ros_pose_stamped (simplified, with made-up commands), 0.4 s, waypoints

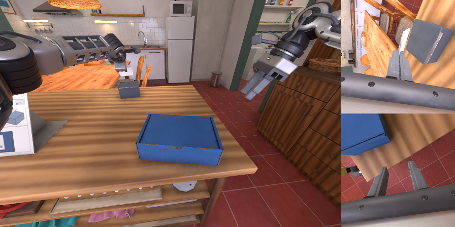R 556 -168 174, 1 41 -91, 100 -3 0, 40. L 749 392 202, 79 36 -50, -45 -21 -87, 0. Base. Head 11 33. Camera 128 17 339, 82 16 -54, 19 -98 0
right_pose: {position: {x: 0.5556, y: -0.1682, z: 0.1743}, orientation: {x: -0.701, y: -0.682, z: -0.150, w: 0.145}}
right_gripper: {position: 0.0401}
left_pose: {position: {x: 0.7486, y: 0.3919, z: 0.2017}, orientation: {x: -0.728, y: 0.468, z: -0.271, w: 0.421}}
left_gripper: {position: 0.0000}
base: {forward: 0.0000, left: 0.0000, turn_left: 0.000}
head: {pan: 0.190, tilt: 0.575}

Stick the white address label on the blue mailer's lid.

right_pose: {position: {x: 0.5555, y: -0.1677, z: 0.1744}, orientation: {x: -0.701, y: -0.682, z: -0.150, w: 0.145}}
left_pose: {position: {x: 0.7484, y: 0.3919, z: 0.2017}, orientation: {x: -0.728, y: 0.468, z: -0.271, w: 0.422}}
left_gripper: {position: 0.0004}
base: {forward: -0.0495, left: -0.0013, turn_left: 0.054}
